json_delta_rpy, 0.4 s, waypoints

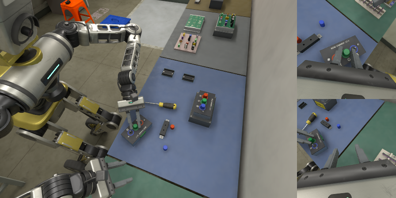R 431 -237 797, 57 48 -67, 64 -77 0, 49. L 406 -40 750, 29 -67 -68, -92 -40 0, 25. Base. Camera 561 -324 1382, -17 56 -81, 97 23 -4

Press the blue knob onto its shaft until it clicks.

{"right": {"position": {"x": 11.1, "y": 15.2, "z": 1.9}, "rotation": {"roll": 0.0, "pitch": 0.0, "yaw": -0.5}, "grip": 0.37}, "left": {"position": {"x": -0.5, "y": 2.3, "z": 14.8}, "rotation": {"roll": 0.1, "pitch": 0.1, "yaw": 0.0}}}
